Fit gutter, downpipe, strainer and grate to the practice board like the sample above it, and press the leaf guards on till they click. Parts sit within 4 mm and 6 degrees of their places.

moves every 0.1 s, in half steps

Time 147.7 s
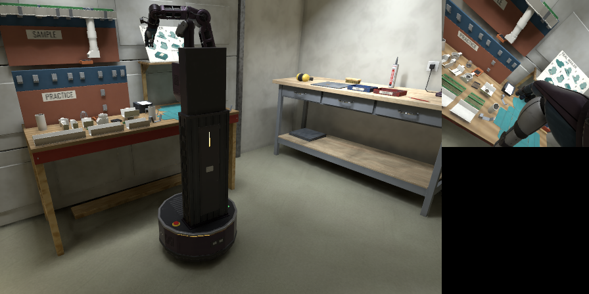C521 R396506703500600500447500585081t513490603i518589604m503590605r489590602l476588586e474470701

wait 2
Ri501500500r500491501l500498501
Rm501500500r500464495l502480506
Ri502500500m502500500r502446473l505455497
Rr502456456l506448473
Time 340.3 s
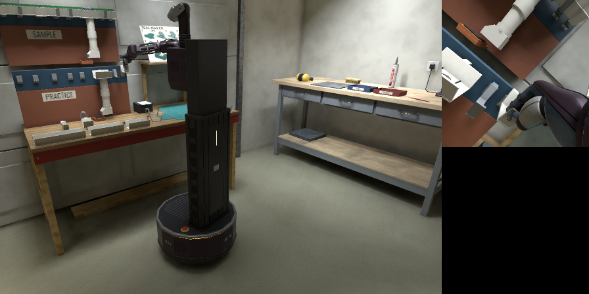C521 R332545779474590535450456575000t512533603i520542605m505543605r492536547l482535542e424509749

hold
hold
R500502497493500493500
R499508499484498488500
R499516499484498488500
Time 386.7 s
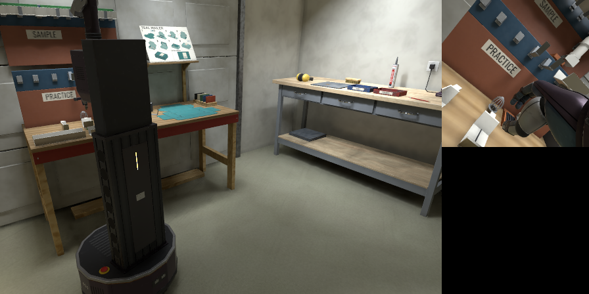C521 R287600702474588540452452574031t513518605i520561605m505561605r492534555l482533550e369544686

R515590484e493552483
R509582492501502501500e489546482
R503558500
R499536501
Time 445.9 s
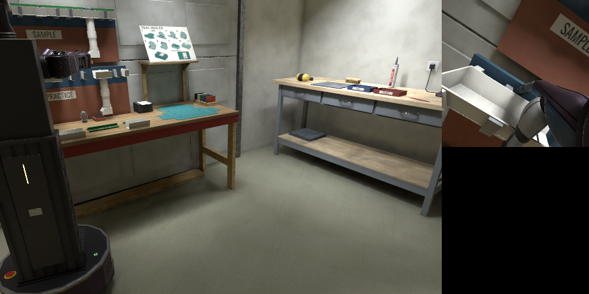C521 R223553707467593516449468580081t507475596i521596602m506598603r491536547l482535543e313525658

Rt502504503i498496502m497492502
Rt502505503i498497501m498494501
hold
hold
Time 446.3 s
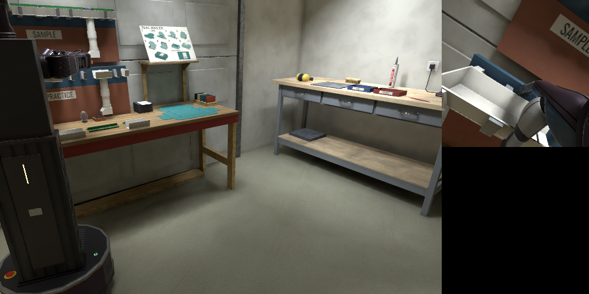C521 R223553707467593516449468580081t509479598i519592603m504592605r491536547l482535543e313525658

R502474491i499500500m500501500
R509452481
R529454456
R550474429500498497500
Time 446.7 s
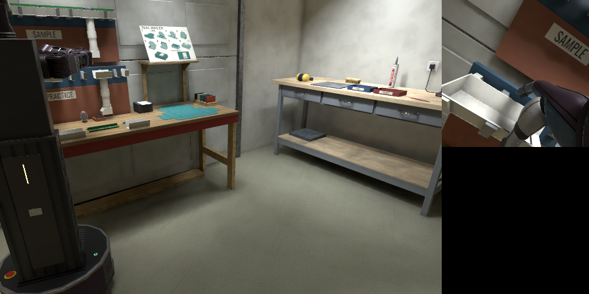C521 R225546703467593516449468580081t509480598i518592603m504593605r491536547l482535543e317522658

R564490413501498496500e579488498
R566502408e578490494
R563520409500500494500
R561536410500498492500
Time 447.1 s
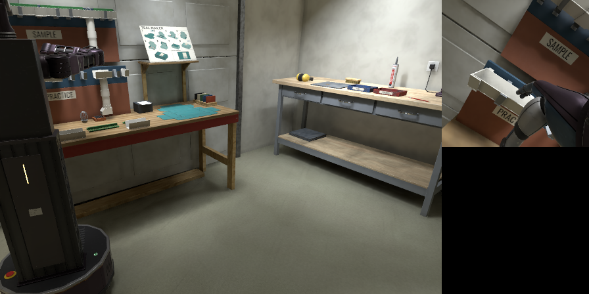C521 R238546687468593518448468579081t509480598i518592603m504593605r491536547l482535543e333521657

R558552417500498492500
R555566420501498493500
R550576426501500493500
R546582431500500494500e536538489
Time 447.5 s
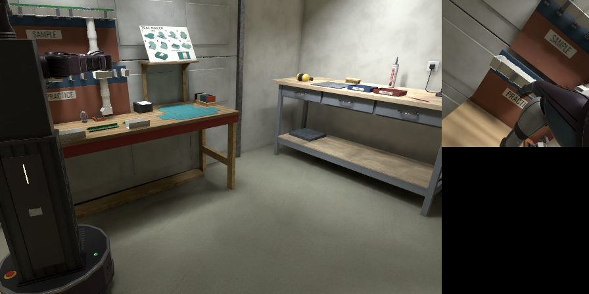C521 R251559669473594519446469578081t509480598i518592603m504593605r491536547l482535543e343528655

R542588435500498492500
R540590440500498492500
R538592443501500493500
R538592445501500493500
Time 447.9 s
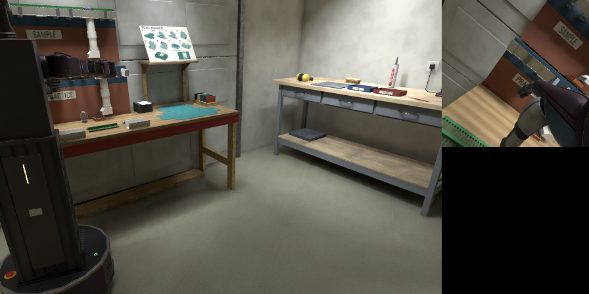C521 R261578657478596519444471578081t509480598i518592603m504593605r491536547l482535543e348538653

R536594444501498493500e519558479
R536594444501498493500e518556476
R537594447e518558471
R534592450501500496500
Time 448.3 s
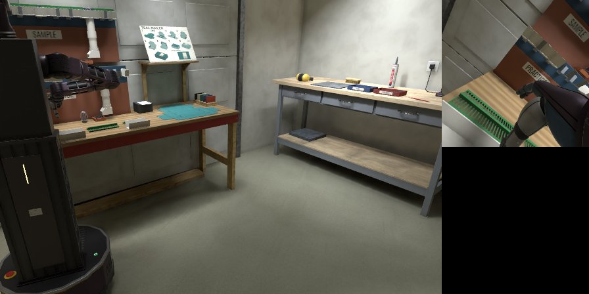C521 R269598646481596520443473577081t509480598i518592603m504593605r491536547l482535543e352551648

R527590460502500494500
R515584474
R506568487500500497500e498530485
R500544497e494514495
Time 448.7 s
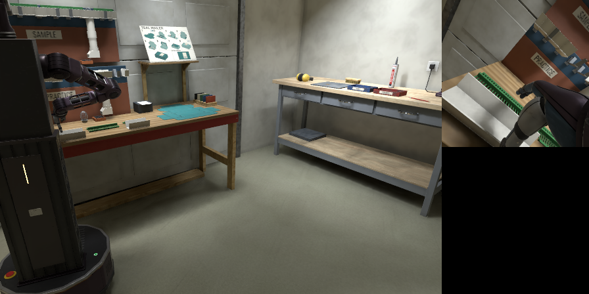C521 R273615640484596521442474577081t509480598i518592603m504593605r491536547l482535543e353561642

R496524502
R496512502
hold
hold
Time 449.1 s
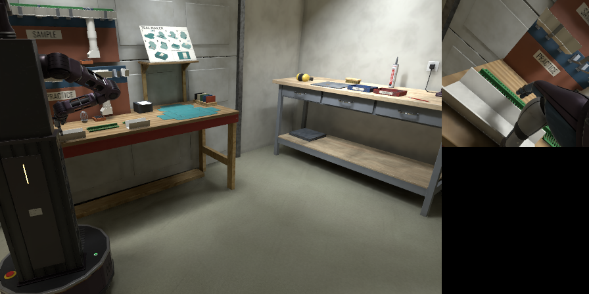C521 R273619640484597521442474577081t509480598i518592603m504593605r491536547l482535543e352562642

hold
hold
hold
R497500500
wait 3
R497510503t503510505i502498501m502497500r500498508l501498507
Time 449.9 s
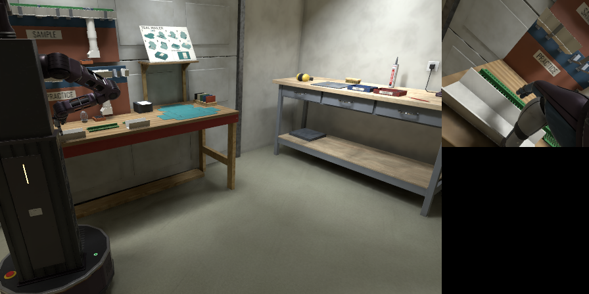C521 R273619640484597521442474577081t509480598i518592603m504593605r491536547l482535543e352562642

R496524504
R495532506i502498501
R495532506
R495526506l500500501
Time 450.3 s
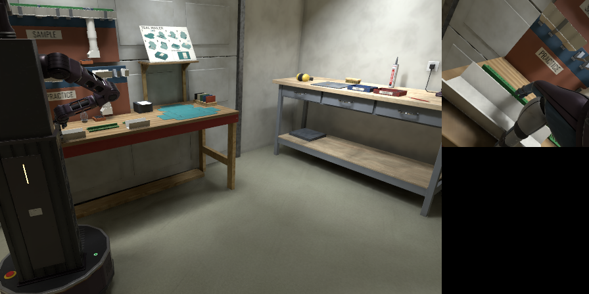C521 R272625642484597521442474577081t512489603i520590604m506590605r491534555l482533550e351565641

R495518503
R497510500
hold
Rt501500500
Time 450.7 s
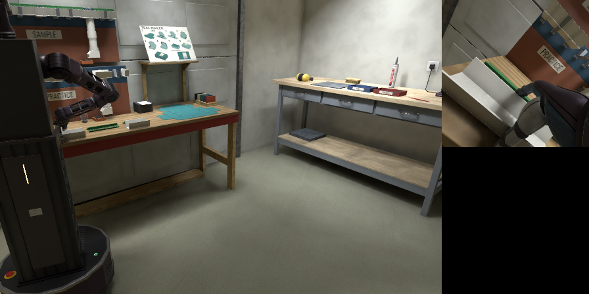C521 R272627642484597521442474577081t513489603i520590604m506590605r491534555l482533550e350566641

R499500499
Rt500505501m500494500
hold
Rt499500500m500494500
Rt500503501i500498501m500499501
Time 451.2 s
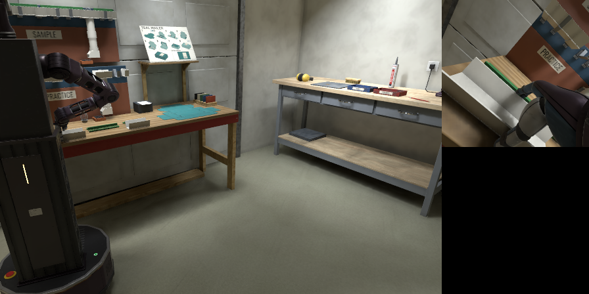C521 R271627642484597521442474577081t512491604i520590604m506585605r491534555l482533550e350566641

Rt500518503i499491503m500492501r500500499l500500499
Rt502535502i499484504m499485500r500500497l500500498
R499496499t503544498i499478504m499479498l501500498
R499482499t503538498i499477504m499478498l501500498e500488508
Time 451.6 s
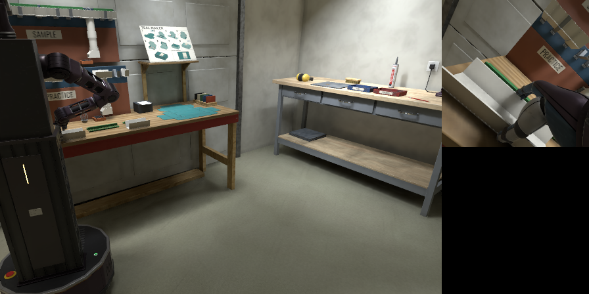C521 R272627642484597521442474577072t513502606i520589605m505585605r491534553l482533548e350566641

R499460501t502534498i499476504m500476498r500500498l501501498
R499434510r500500498
R500418521r500500498l500500498
R501412541e521438521
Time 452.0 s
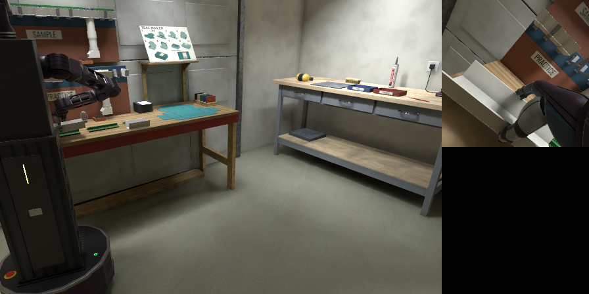C521 R272613646484597520442474577071t513503606i520588605m505585606r491534551l482533546e353559643

R503412559t501533498r500500498l500500498e524426521
R503414569501500501500e526424515
R503414569
R503416569503500500500r500501498l500501499
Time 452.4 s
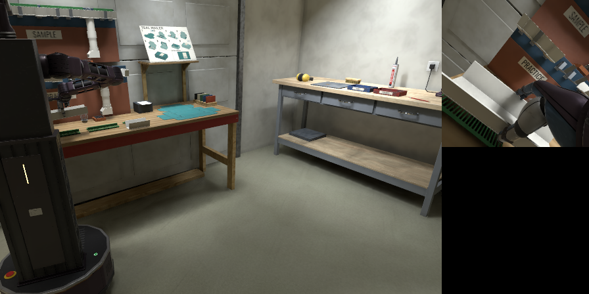C521 R273595660484596521442473577071t512503606i520588605m505585606r491534549l482533544e358544647

R504414571
R506414572501500501500
R504414571e515440498
R503416569501500501500r500501499l500501499e508442500
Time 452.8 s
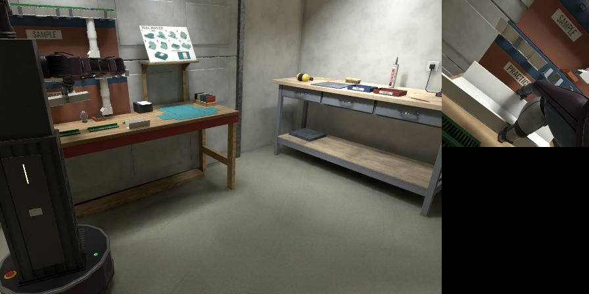C521 R273579674483596522442473577071t512503606i520588605m505585606r492535548l482534544e362532647

R501416571
R503416572504500501500
R503416572
R501420574
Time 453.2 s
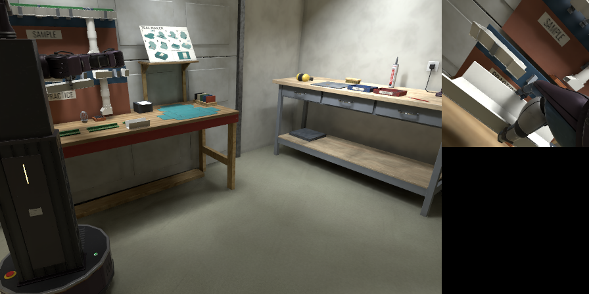C521 R274560691483596523442471576071t512503606i520588605m505585606r492535547l481535543e362522647

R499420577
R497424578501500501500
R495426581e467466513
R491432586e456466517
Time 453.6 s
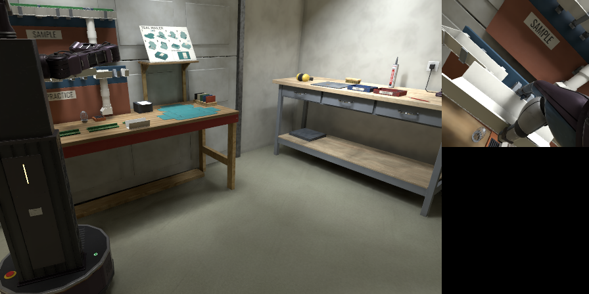C521 R273544709482596523442471576071t512503606i520588605m505585606r492535547l481535543e356515649

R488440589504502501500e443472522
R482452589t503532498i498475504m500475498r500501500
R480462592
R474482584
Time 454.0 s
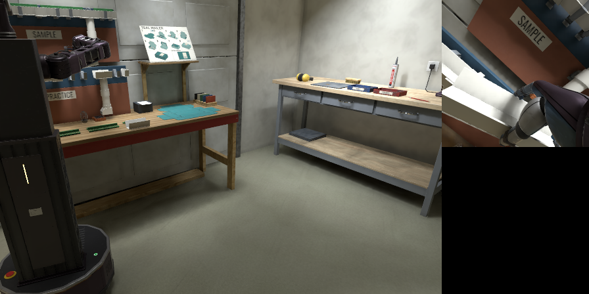C521 R270535726481595523442470576071t508501605i521584606m507584606r492536547l481535543e342511654

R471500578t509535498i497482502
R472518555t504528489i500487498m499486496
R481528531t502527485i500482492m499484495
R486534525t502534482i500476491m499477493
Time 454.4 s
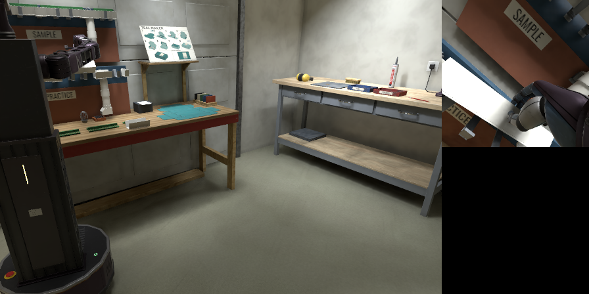C521 R266535737481595524442469576001t514540598i518553604m505553602r492536547l481535543e327513657

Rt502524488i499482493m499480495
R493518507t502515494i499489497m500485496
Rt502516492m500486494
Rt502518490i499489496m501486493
